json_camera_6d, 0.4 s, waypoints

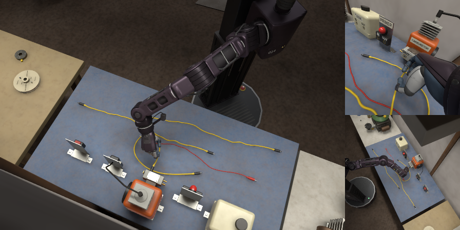R -55 148 1158, 38 43 82, -11 90 -42, 9, tips 14 24 90, 15 54 91, 6 37 62, -8 34 55, -18 33 50. Base. Camera 1197, 2 -42 -91
{"arm": {"position": [-0.055, 0.148, 1.158], "rotation": [0.918, -0.070, -0.391, -0.111, 0.900, -0.421], "gripper": 0.009, "thumb": [0.014, 0.024, 0.090], "index": [0.015, 0.054, 0.091], "middle": [0.006, 0.037, 0.062], "ring": [-0.008, 0.034, 0.055], "little": [-0.018, 0.033, 0.050]}, "base": [0.000, 0.000, 0.000]}

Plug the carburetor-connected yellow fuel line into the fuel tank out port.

{"arm": {"position": [0.087, 0.131, 1.117], "rotation": [0.942, -0.217, -0.257, 0.095, 0.905, -0.414], "gripper": 0.009, "thumb": [0.013, 0.024, 0.091], "index": [0.015, 0.054, 0.091], "middle": [0.006, 0.037, 0.062], "ring": [-0.008, 0.034, 0.055], "little": [-0.017, 0.033, 0.049]}, "base": [0.000, 0.000, 0.000]}
